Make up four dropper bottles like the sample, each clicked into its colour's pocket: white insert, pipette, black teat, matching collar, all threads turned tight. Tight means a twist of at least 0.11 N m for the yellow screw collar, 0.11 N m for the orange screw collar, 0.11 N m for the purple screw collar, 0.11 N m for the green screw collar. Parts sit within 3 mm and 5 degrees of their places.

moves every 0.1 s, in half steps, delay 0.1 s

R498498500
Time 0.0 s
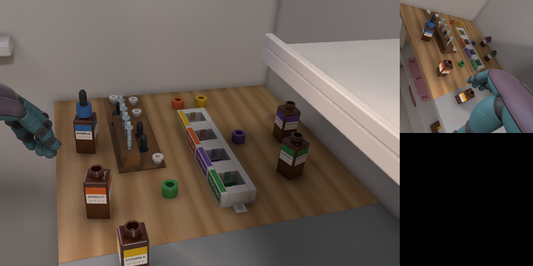C533 R445577341500600500558500582096t515488623i521606624m504606625r487607622l472604602e410465374

hold
Ri501500500r500489501l500498501
Ri502500500m501500500r500458494l502476507
Rm502500500r502436467l506446496
Rm502500500r503448447l507438468
Ri501500500r502475456l504461454
Rl502488462
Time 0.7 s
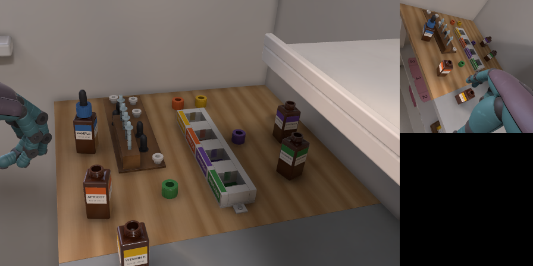C533 R445577341500600500558500582096t515488623i523606624m506606625r489543592l477551599e410465374

hold
Rr500501495l501500494
Rr500500498l500500498 B504497500
Rr500500498 B514489500
Rr500500498 B526478500
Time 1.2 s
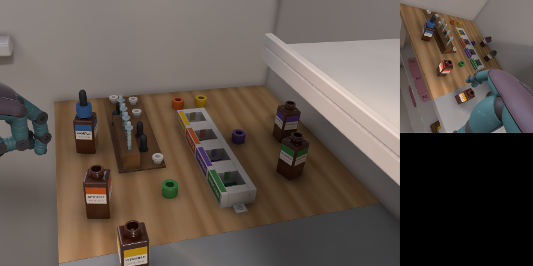C533 R445577341500600500558500582096t515488623i524605624m506606625r490540568l479539560e410465375

Rr500500498 B536470501
B541466501
Rr500501499 B540468501
B532474500
B520484500
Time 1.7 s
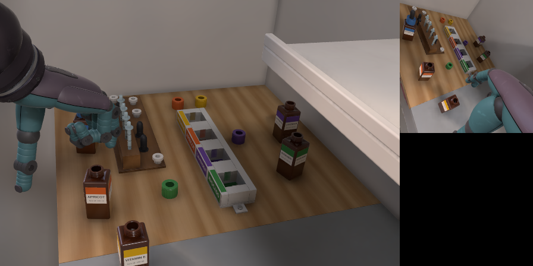C533 R468577347500600500557500582096t515488623i524605624m506606625r490540566l478539560e432465381

B507494500
hold
hold
hold
hold
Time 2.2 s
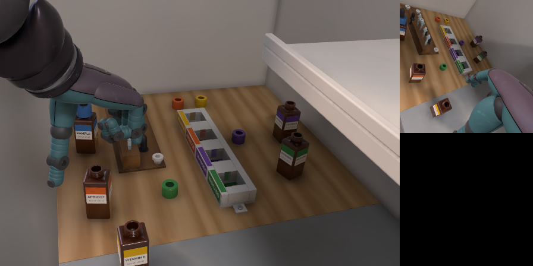C533 R473576348500600500558500582096t515488623i524605624m506606625r490540566l478539560e438464382

R502502502
hold
hold
hold
R498500500
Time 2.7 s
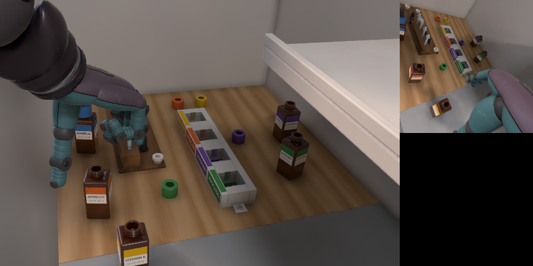C533 R474577349500600500557500582096t515488623i524605624m506606625r490540566l478539560e438465383

R498510500e500510500
R498526500e500526500
R498544500e502544500
R498560500e504558499
R498566500e507564497
R498564500e504560499
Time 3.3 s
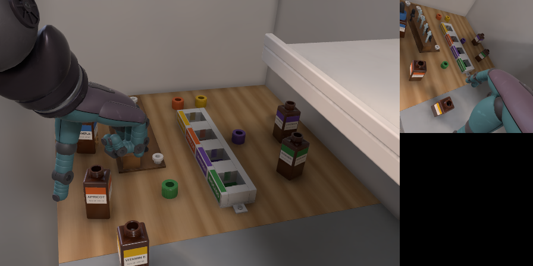C533 R474583349500600500558500582096t515488623i524605624m506606625r490540566l478539560e439470382

R498556500e500556500
R498554500e500556500
R496552499e498554502
R498554502e498556500
R498548502e496552501
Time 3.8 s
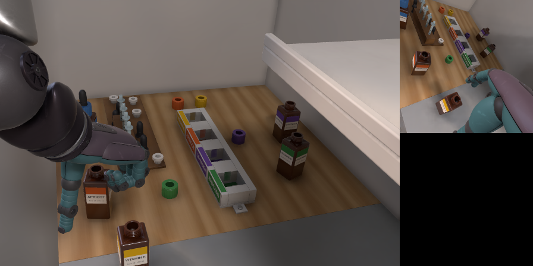C533 R474595349500600500558500582096t515488623i524605624m506606625r490540566l478539560e439482382

R498536502e493542503
R498518500
hold
R498500500
hold
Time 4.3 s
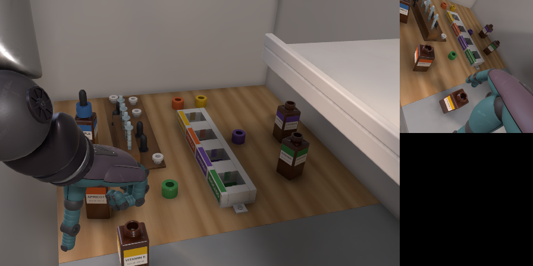C533 R474602349500600500558500582096t515488623i524605624m506606625r490540566l478539560e438490383

hold
R501496504498510500500t500510501i500486501m500489500
R507494509494520497500t500512501i500485501m500488500
R510490514490530496500t500513501i500487500m500488500
R514488516489536494500t500512500i500490500m500488500
R515488519489540494500t500511500i500495500m500489500
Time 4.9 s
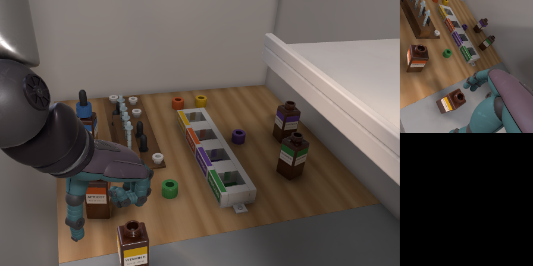C533 R475601350501600497566502575076t515501624i524590625m506594625r490540566l478539560e437488385

R517488519489542492500t500505500i500495500m500495500
R517490519489542492500i500501500
R517494519487544490500t500507500i500496500m500497500r500500499l501500499
R515500519487544490500t500502500i500499500m500497500r500500501l501500500
R515510519489542490500t500509500i500494500m500495500r500500499l500500499
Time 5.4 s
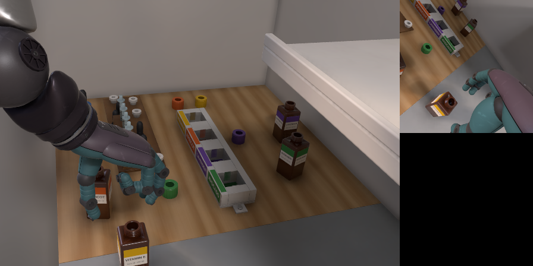C533 R479599353504599488585503553058t515511624i524584625m506585625r490540566l479539559e429483393

R514528516491538491500t500499500i500501500m500499500r500500501l500500501
R512544514491532491500t500498500i500501500
R507548509493522493500
R501542504
R500526500l500500499
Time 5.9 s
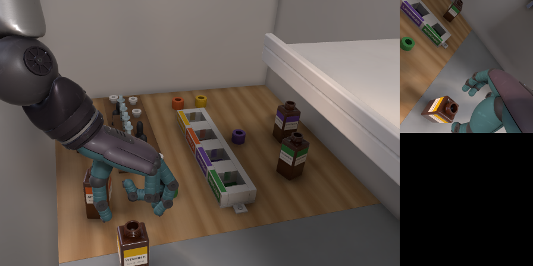C533 R482606356506598481595500532057t515511624i524583625m506583625r490540566l479539560e429484401

R498514500500502500500
hold
R498500500
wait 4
R498498500
R496498499
hold
hold
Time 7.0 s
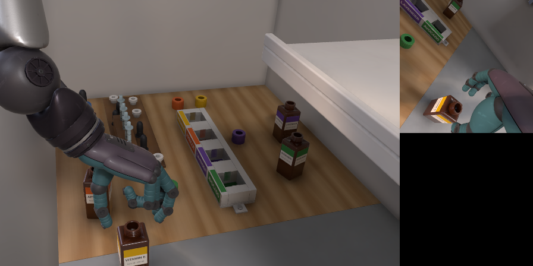C533 R482608356506598481595500530058t515510624i524583625m506583625r490540566l478539559e432487402

hold
R498506500
R498514498
R498530498
R500542498500502498500
R498552500
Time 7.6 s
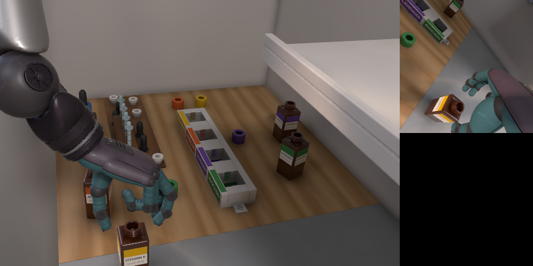C533 R482610356506598481595500530058t515510624i524583625m506583625r490540566l478539559e433488402

R498554500t500505500i500495500m500495500
R498546500
R498532498i500495500m500495500
R498518498t500504500i500495500m500495500
Rt500504500i500495500m500495500
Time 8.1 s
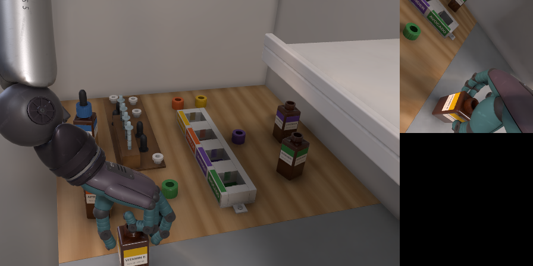C533 R482620356506598481596500529049t515515625i524579625m506578625r490540566l478539559e441497403

Rt500504500i500495500m500495500
Rt500504500i500495500m500495500
Rt500504500i500495500m501500500
Rt500502500i500499500m500499500
Rt500506499i500498499m500497499r500500498
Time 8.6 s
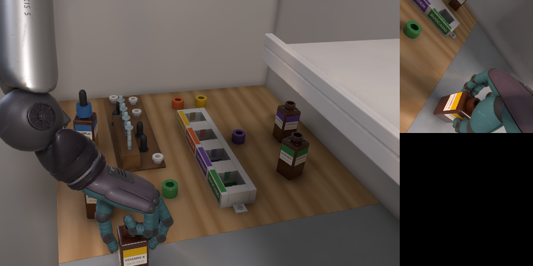C533 R482621356506598481596499530039t515518625i524573626m506573626r490540566l478539559e442498403

Rt501510498i499496499m500494498r500500497l501500497
Rt501512498i499494499m500494498
Rt501512498i499493499m500493498r500500497
Rr500500497l501501497
hold
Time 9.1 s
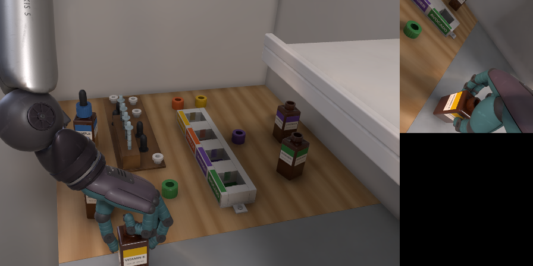C533 R482621356506598481596500529038t515520624i523572625m506572625r490540563l479539557e442498403

R498492500r500500497
R498478500r500500497l500500498
R499454506e465460505
R499422516r500501497l500500498e435430504
R506404541e407412510
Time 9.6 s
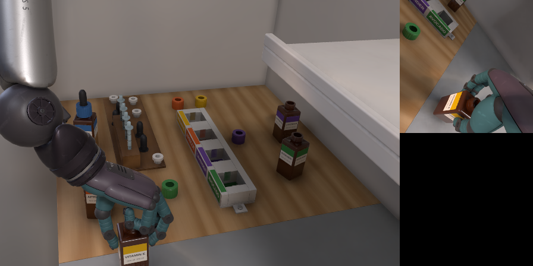C533 R482618356506598481596500530037t515519624i523572625m506572625r490540559l479540553e440496403

R511400571e388408515
R518418602i500494499r500501499l500501499
R523444625
R526466640
R527480646r499501499l500501499
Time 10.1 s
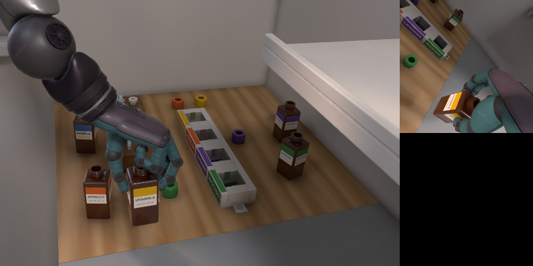C533 R485602371506598481596499529037t515519624i524572625m506572625r490541557l478541551e420480407

R527484648
R527486648e465494531
R527486648e475496520
R527486648e487498508
R527486648
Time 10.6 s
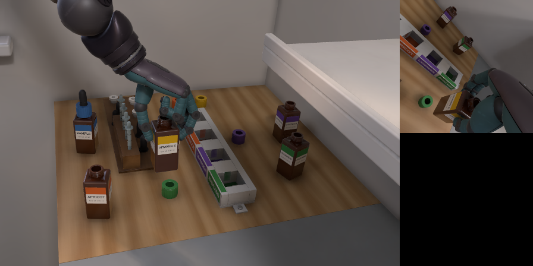C533 R491598400506598481596500529037t515519624i524572625m506572625r490542556l478542551e411477413

R527486646502498500500e512502488
R527486646e524506490
R529484646e531514495
R529484646e533522511
R527486648e533530523
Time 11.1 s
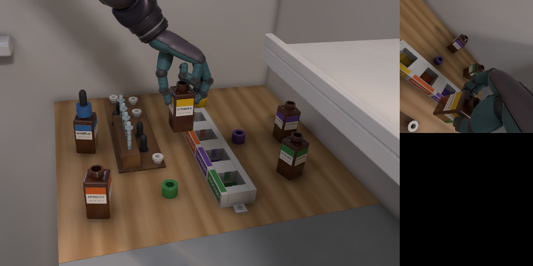C533 R498596430506598481595500530037t515519624i524572625m506572625r490542556l478542551e414478412

R525498646e534542538
R524516642
R521546621
R516576592
R509586558
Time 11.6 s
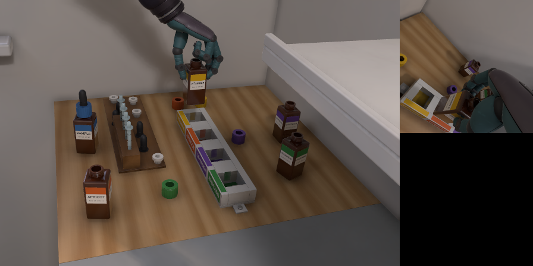C533 R504597458506598481595500530037t515519624i524572625m506572625r490542556l478542551e421487420

R504574529
R500550510
hold
hold
hold
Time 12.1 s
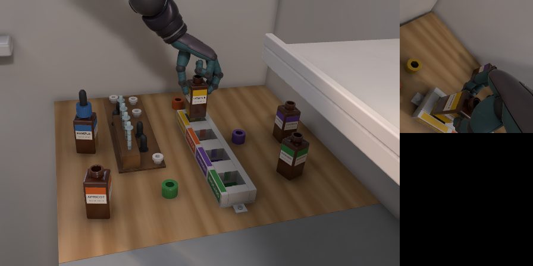C533 R505611466506598481595500530037t515519624i524572625m506572625r490542556l478542551e424497430

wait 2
R500500498502502500500
hold
R501502496
R499502496
R498506498
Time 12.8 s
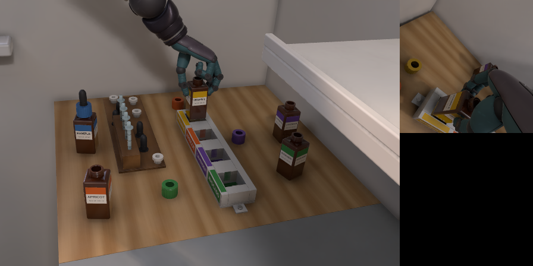C533 R505612466506598482596500529037t515519624i524572625m506572625r490542556l478542551e424498430

R498508498
R498508500
R500508498
hold
Rt502512498r500501500
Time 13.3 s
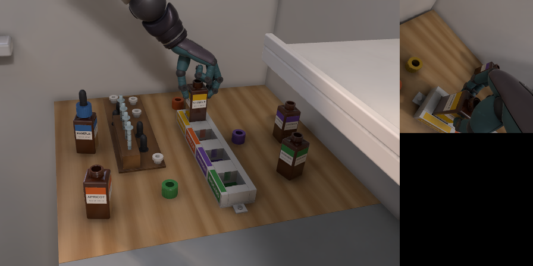C533 R505613466506598482596500529037t515519624i524572625m506572625r490542556l478542551e424499431

hold
hold
R498504500t502523494i499489497m499489497r500500501l501500501
R498512500t503537487i498482495m499483494
R498526500t504543483i497478493m499479492
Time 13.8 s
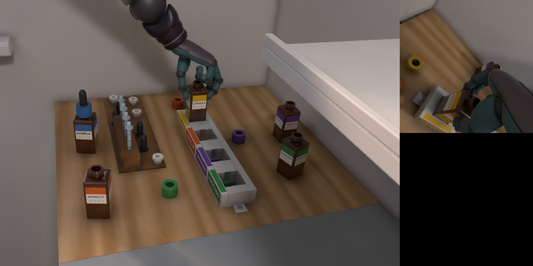C533 R505614466506598482596500529037t516520624i524572625m506572625r490543556l478542551e424499432

R498534498t504543482i497477493r500500499
R498538498m499478492
R498534498
R498530498
R498530498
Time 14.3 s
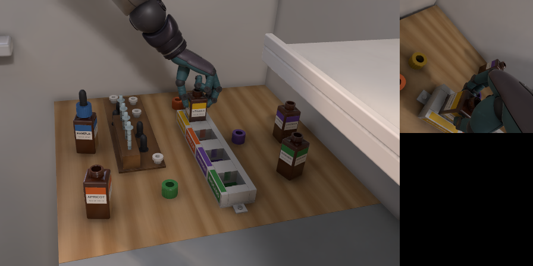C533 R505619466506598482596499529035t515521624i523571625m505571625r490543556l479542551e424503435

R499530496
hold
R499520496
R499512496
R499506496
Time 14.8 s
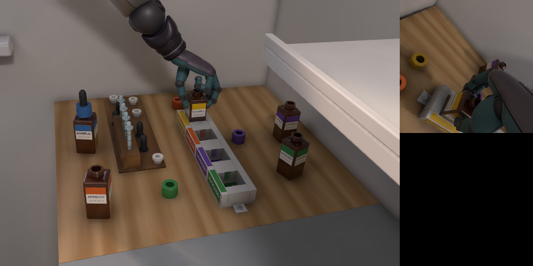C533 R505620466507598483596499529035t515520624i523570625m505570625r490543556l479542551e424504436

R499500496e508496489
Re507496491
R499500496
hold
hold
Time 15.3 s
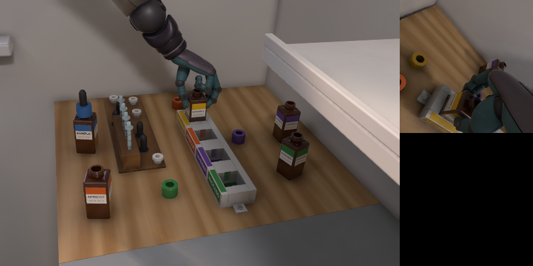C533 R505620466506598482596499529035t515520624i523570625m505570625r490543556l479542551e425503434

hold
R498500498t503537487i498482495m500482493r500501499l500500499
R498498498t502529492i499486497m501486495
R498494498t501521496i499490498m501490497
R498490498t501515498i500493499m500493498
R498490498t500512498i500494499m500494498
Rt500510498i500495499m500495498
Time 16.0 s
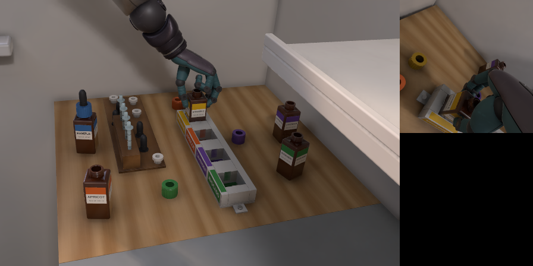C533 R505619466506598482596500529037t516519625i524571626m506571626r490543556l478542550e425502434

Rt499509499i499495499m500495499l500500501
Rt499507499i499496499m500496499r500499501
Rt499507499r500499502l501499502
Rt499506499i500497499r500499503l501499502
R498488498t499503500i500498500m500498500r500500501l500500501
R498476498t500501500i500499500m499500500r500501498l500501499
R500454498t500498500i500502500m500502500r500500498
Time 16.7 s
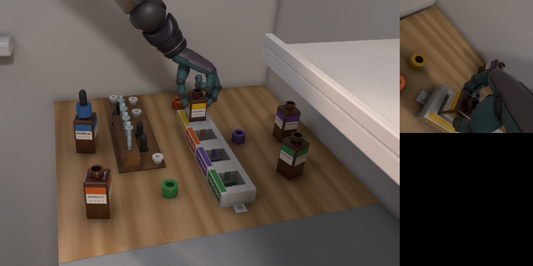C533 R505618466506598482596499529039t515518625i524572626m507572626r490542558l478541552e425502434

R503428494t500496500i500505500m500505500r500500498l500500499
R514406486502498502500t500489499i500512499m500512499r500499502l500499501
R533392471504494503500t500491499i500510500m500510499r500499504l501498505
R557400450505490505500t500496500i500506500l500499503
R580420432507486505500m500501500r500499506l501498504
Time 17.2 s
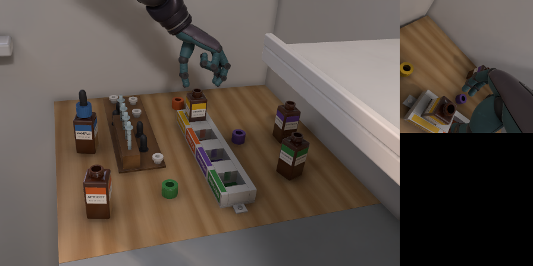C533 R508602464506598483595500531060t515508624i524583625m506583625r490542559l478540554e425493424

R596446420509482506500l501498503
R607466414511482506500r500499505
R611478410511480506500r500500502l500500502
R612482408511480506500r500500502
R614484407512480504500e580574365
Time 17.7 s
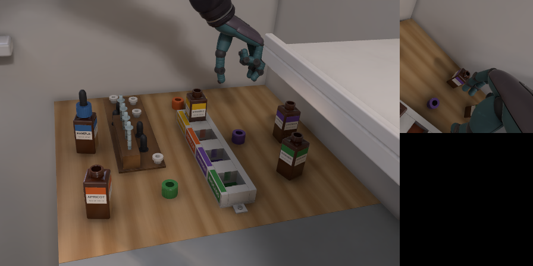C533 R528593448503599490591502542059t515510625i524584626m506583626r490541565l479538558e438493400

R612484406512482504500l500501501e573588374
R610498406512482504500
R605520411510482504500
R587550423510484502500
R564578443508488501500
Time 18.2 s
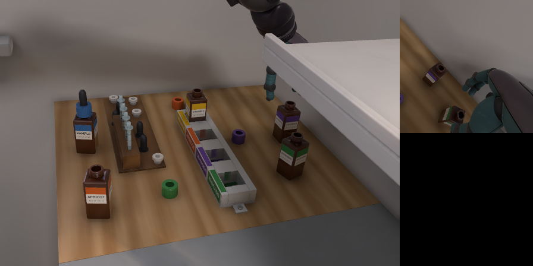C533 R550593431500600497585501553059t515510625i524584626m506583626r490541566l478539559e453510376

R536584465
R517570482
R505546493
hold
hold
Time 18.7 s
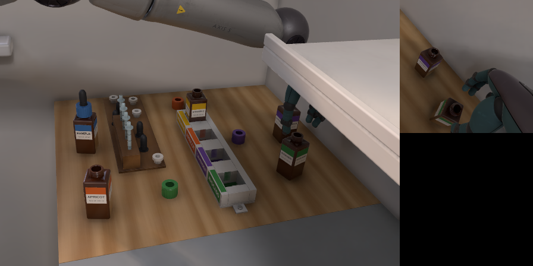C533 R557607425500600500582500557059t515510625i524584626m506583626r490541566l478539559e459527372

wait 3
R496498499
R496502499
R496508499500498500500
R496520499500496500500
R498536502500494500500
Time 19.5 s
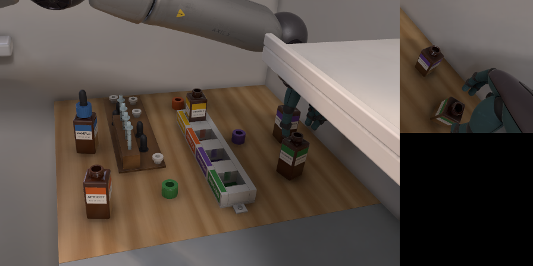C533 R557608425500600500582500557059t515510625i524584626m506583626r490541566l478539559e459528372

R496548499
R496556501
R498550500500498498500t500504500i500495500m500495500
R498540500
R498524500i500495500m500495500
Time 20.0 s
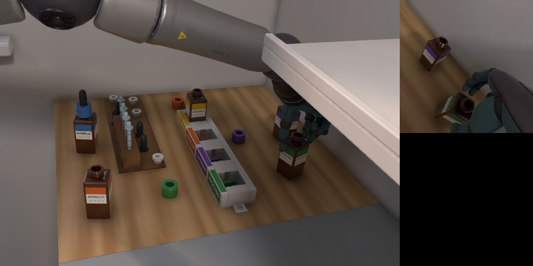C533 R557618425500600500581500559057t515510625i524583626m506583626r490541566l478539559e461535372

R496512499t500504500i500495500m500494500
Rt499504500i500495500m500494500
Ri500494500m500494500
Rt500504500i500494500m500494500
Rt500505500i500494500m500500499
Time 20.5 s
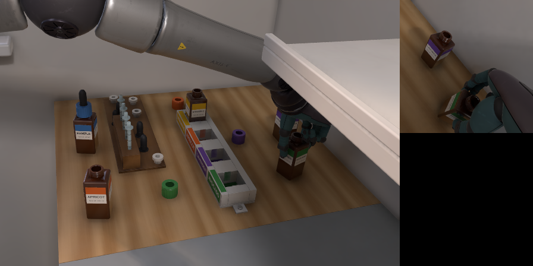C533 R557621425500600500580500560043t515516625i524574626m506574626r490541566l478539559e461537372

Rt500500499i500494500
Rt500504499i499497499m500497499
Rt501509498i499496498m500494499r500500498l501500498
Rt502515498i499495499m500492499r500500497
Rt501514498m500495499l501500497
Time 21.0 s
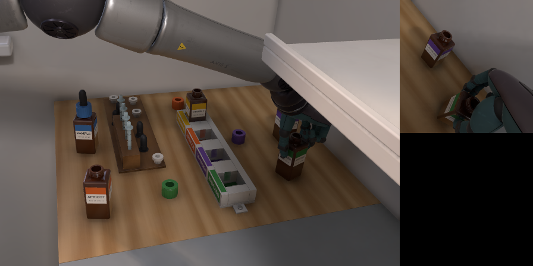C533 R557621425500600500580500560039t515517624i524571625m506571625r490541566l479539559e461537372

Rt501513498i499494499m500495499r500500497
Rm500494498r500500497l500500498
Rl500500498
Rr500500497l500500498
R496496499
Ri500494499r500500497l500501498
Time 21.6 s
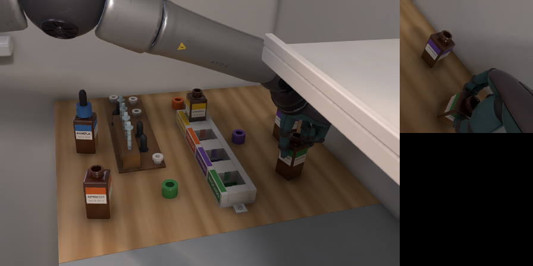C533 R557621425500600500580500560037t515518624i523571626m507570625r491540560l479540554e461537372

hold
hold
R498482500t500512498r499501498l500501498
R496466499
R489436494500502500500
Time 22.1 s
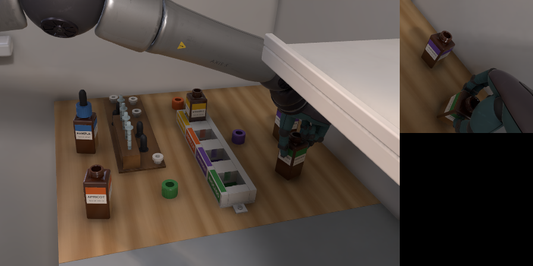C533 R556620425500600500580500560037t515518624i524571626m507571625r490541557l478541552e461536372

R478410488500506500500r500502499
R455394477500512500500e465390466
R431392465500518500500
R405412448500526500500
R386436437500530500500
